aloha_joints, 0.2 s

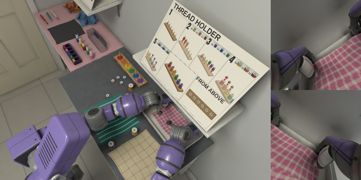R joints 136 27 -79 53 -122 61 -144, 828 -204 22, 18 -1 -98, 98 -9 18, 16, tips 15 31 124, 21 63 125, 4 63 125, -13 64 121. L joints 137 -11 -60 15 45 -55 23, 842 -7 22, 18 -2 -98, -98 8 -19, 18, tips 15 -30 124, 21 -64 125, 4 -64 125, -12 -64 122. Torso joints 128. Base. Camera 311 -368 1081, 34 45 -83, 79 -61 0
[2.389, -0.185, -1.042, 0.256, 0.786, -0.964, 0.394, 0.19, 0.015, -0.030, 0.124, 0.021, -0.064, 0.125, 0.004, -0.064, 0.125, -0.012, -0.064, 0.122, 2.374, 0.465, -1.374, 0.929, -2.124, 1.060, -2.515, 0.17, 0.015, 0.031, 0.124, 0.021, 0.063, 0.125, 0.004, 0.063, 0.125, -0.013, 0.064, 0.121, 0.128, 0.000, 0.000, 0.000]

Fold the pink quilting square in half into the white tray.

[2.377, -0.163, -1.050, 0.315, 0.776, -0.986, 0.423, 0.27, 0.015, -0.026, 0.125, 0.021, -0.066, 0.125, 0.004, -0.068, 0.126, -0.012, -0.066, 0.122, 2.370, 0.470, -1.375, 0.936, -2.124, 1.059, -2.513, 0.28, 0.015, 0.024, 0.125, 0.021, 0.064, 0.125, 0.004, 0.068, 0.126, -0.013, 0.064, 0.121, 0.128, 0.000, 0.000, 0.000]
